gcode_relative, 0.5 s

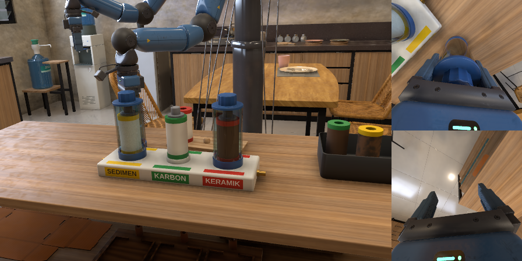R 621 -150 294, 0 0 -100, 0 100 0, 94. L 525 369 119, 0 0 -100, 4 -100 0, 79. Base. Camera 732 1419 409, -35 -88 -32, -92 39 -4

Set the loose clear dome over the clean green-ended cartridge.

T2 G91 G1 X-23.7 Y40.9 Z79.3 A3.5 B-2.0 C5.5 S68.7
